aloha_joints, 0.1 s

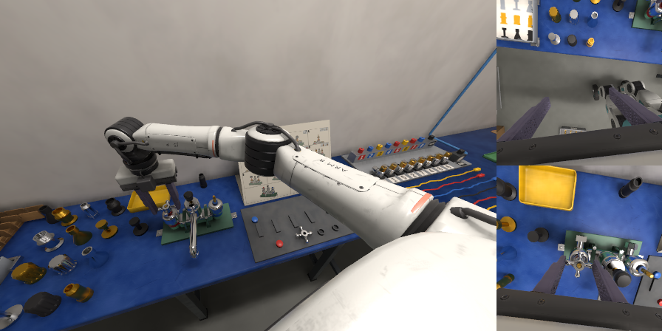R joints 84 -3 -83 52 -99 92 -111, 548 25 134, 0 0 -100, -25 -97 0, 58. L joints 111 80 -81 122 -70 113 -134, 320 360 311, 0 0 -100, 0 -100 0, 128. Torso joints 373. Base. Head -30 40. Camera 144 -42 572, 66 -38 -64, -50 -87 0
[1.939, 1.401, -1.412, 2.127, -1.223, 1.972, -2.337, 1.00, 1.463, -0.047, -1.453, 0.912, -1.731, 1.604, -1.939, 0.46, 0.373, 0.000, 0.000, 0.000, -0.521, 0.699]

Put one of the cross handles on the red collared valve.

[1.939, 1.401, -1.412, 2.127, -1.222, 1.972, -2.337, 1.00, 1.457, -0.047, -1.457, 0.911, -1.734, 1.597, -1.939, 0.41, 0.374, 0.000, 0.000, 0.000, -0.519, 0.699]
